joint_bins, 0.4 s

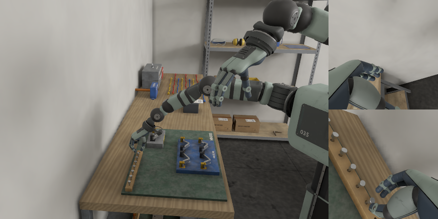R joints 102 42 -14 50 -23 -13 -14, 569 -583 930, 1 0 -100, 97 -25 1, 20, tips 12 23 105, 20 56 105, 6 56 105, -8 34 55. L joints 157 -9 28 55 43 -59 -17, 567 58 1415, 0 0 -100, -100 0 0, 81, tips 13 10 103, 18 -89 104, 3 -89 105, -11 -90 102. Torso joints 828. Base. Camera 951 507 1613, -40 -84 -38, -90 43 2

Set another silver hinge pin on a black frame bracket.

118 128 133 121 128 128 130 50 128 131 128 128 126 128 128 126 128 128 128 128 128 128 128 128 128 128 128 255 128 128 128 128 128 128 128 128 128 128 128 128 128 128 128 128
